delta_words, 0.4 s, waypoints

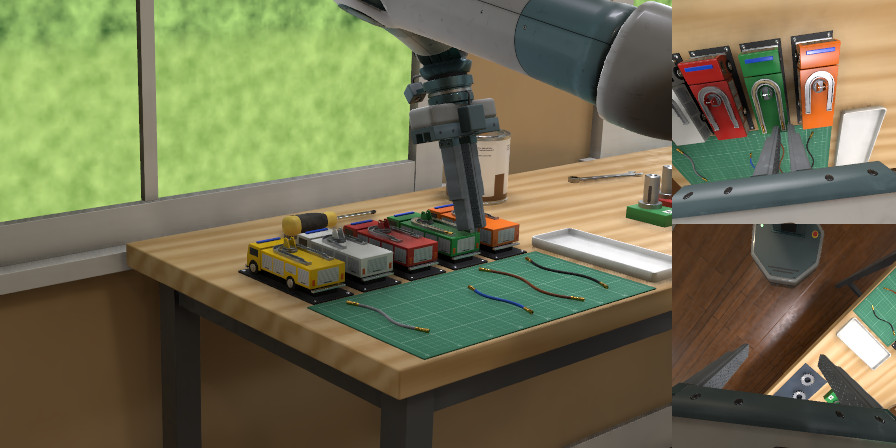R 696 214 1447, 0 100 0, -95 0 30, 128. L 197 400 1520, 19 96 -22, 77 0 64, 14. Camera 1279, 0 26 97, 100 -2 0

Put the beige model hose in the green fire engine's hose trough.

R right 0 tipaway 0 L up 17 tipaway 0
